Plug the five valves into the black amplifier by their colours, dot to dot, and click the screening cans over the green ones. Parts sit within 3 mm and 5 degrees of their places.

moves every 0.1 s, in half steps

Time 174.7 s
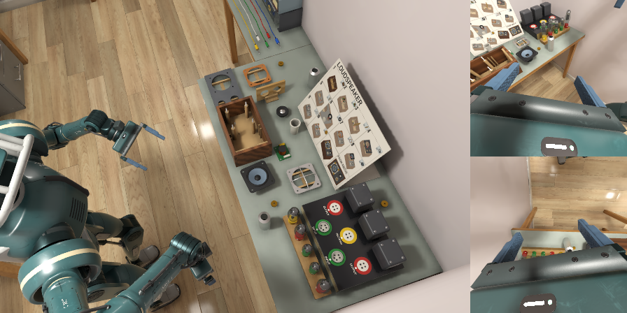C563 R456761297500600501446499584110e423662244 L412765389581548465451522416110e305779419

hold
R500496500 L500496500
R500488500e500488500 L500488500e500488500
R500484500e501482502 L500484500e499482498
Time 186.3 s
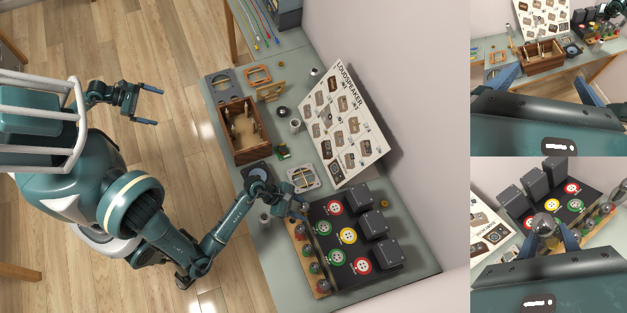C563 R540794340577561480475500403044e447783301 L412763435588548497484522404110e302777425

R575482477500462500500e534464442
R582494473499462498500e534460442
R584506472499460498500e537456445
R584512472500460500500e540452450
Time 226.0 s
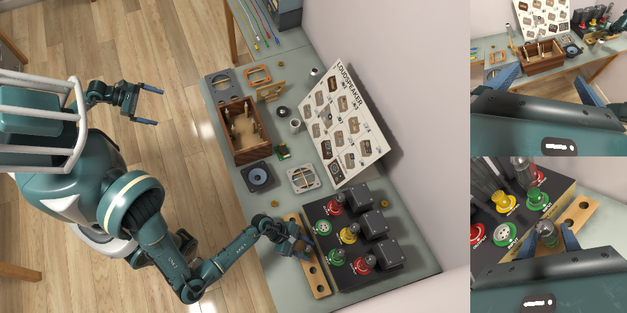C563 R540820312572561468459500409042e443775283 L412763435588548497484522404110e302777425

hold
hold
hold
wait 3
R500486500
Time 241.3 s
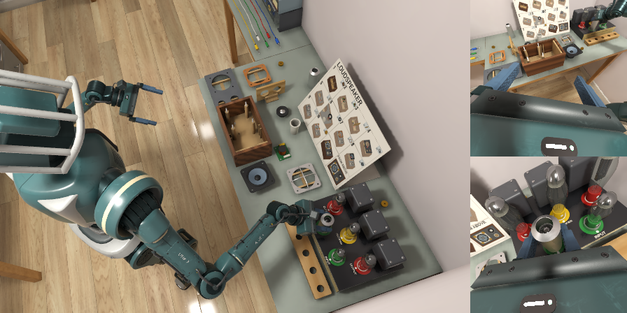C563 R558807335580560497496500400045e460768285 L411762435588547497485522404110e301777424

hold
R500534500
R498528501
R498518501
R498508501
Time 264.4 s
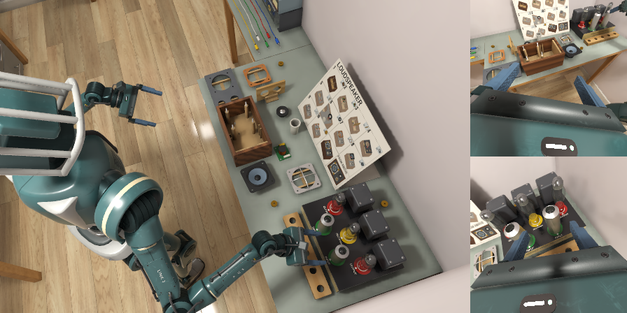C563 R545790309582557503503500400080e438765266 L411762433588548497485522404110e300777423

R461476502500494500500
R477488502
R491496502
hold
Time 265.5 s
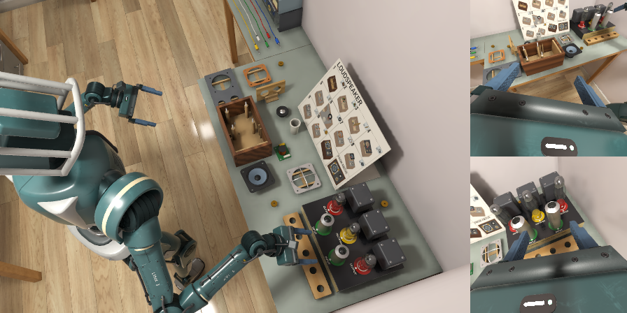C563 R539787309582557505506500400080e434763263 L411763433588548497485522404110e300777423

done
